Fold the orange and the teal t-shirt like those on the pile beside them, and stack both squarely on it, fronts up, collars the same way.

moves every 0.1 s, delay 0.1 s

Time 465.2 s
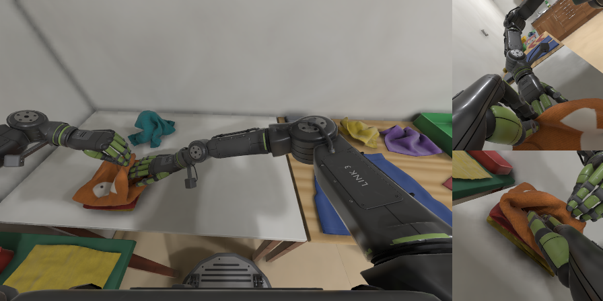C548 R438624325465594498407465494030t555604574i527643597m504653602r483645597l460623585e548562317 L419597328544590499410544501000t516463625i521449626m506451626r488453622l473451610e367561259

R501499499
hold
R502498499
R507496499
R513495499
R517494499500499499500
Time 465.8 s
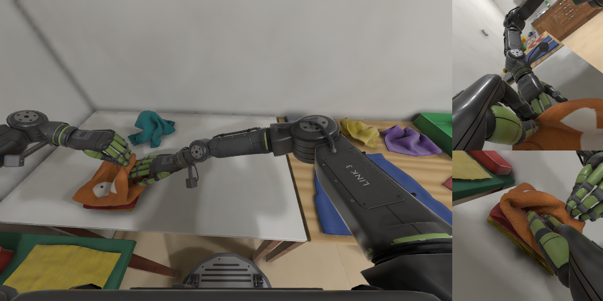C548 R440624325465594498407465494030t555604574i527643597m504653602r483645597l460623585e548562317 L419598328544590499410544501000t516463625i521449626m506451626r488453622l473451610e368561259

R518494498
R520495498500499499500
R523496497500499498500
R525495497500499497500e517487500
R526495496500498496500e515483500
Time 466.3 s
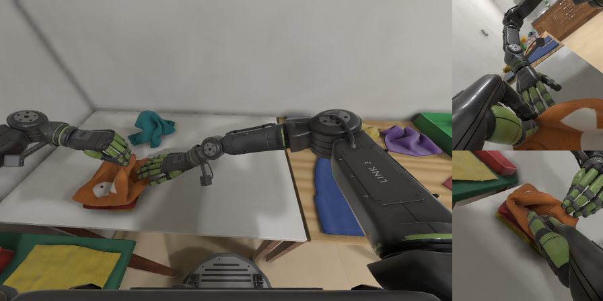C548 R451622325468595497406468492030t555604574i527643597m504653602r483645597l460623585e558558317 L418598328544590499410544501000t516463625i521449626m506451626r488453622l473451610e367561259

R526496495501498495500e515485499
R525497494501498495500e514487499
R520497495500498495500e508485499 Le500499501
R516500494500498494500e504487499
R513504494501498494500e499491500
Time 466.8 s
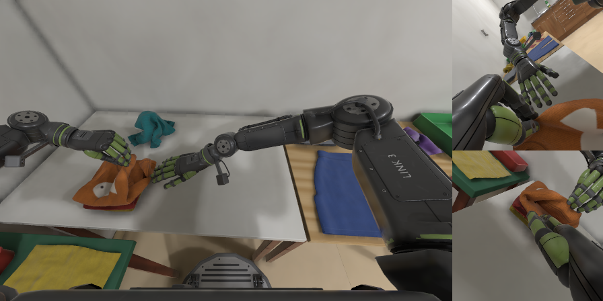C548 R463621322477597497403476489030t555604574i527643597m504653602r483645597l460623585e565550317 L418598328544590499410544501000t516463625i521449626m506451626r488453622l473451610e367560259

R511508494501498494500e497491500
R509510494500499495500
R507510495500499496500
R503505497501499497500
R502502498
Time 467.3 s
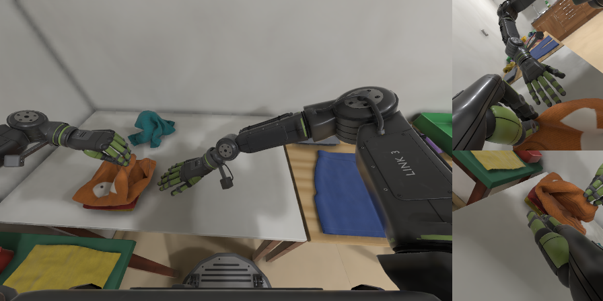C548 R469625320486599498402486486030t555604574i527643597m504653602r483645597l460623585e565546316 L418598328544590499410544501000t516463625i521449626m506451626r488453622l473451610e367560259

R501499499500500500500
hold
hold
R500498502500500501500
R500498505500501502500
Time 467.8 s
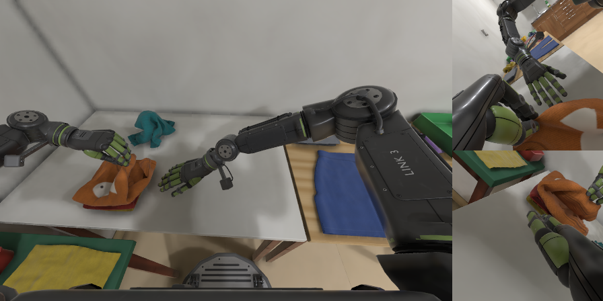C548 R469626320486599498402486486030t555604574i527643597m504653602r483645597l460623585e564545317 L418598328544590499410544501000t516463625i521449626m506451626r488453622l473451610e367560259

R500498506500502503500
R499497507500502503500
R498497507500502503500
R497498507499502504500
R496498507499502504500
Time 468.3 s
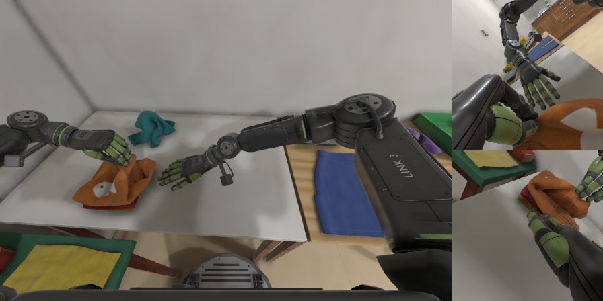C548 R467625324481598498402481489030t555604574i527643597m504653602r483645597l460623585e566549316 L418598328544590499410544501000t516463625i521449626m506451626r488453622l473451610e367560259

R495498506500502504500
R494498505500502503500
R493498505500503503500
R491498504500503503500
R489498503500503503500
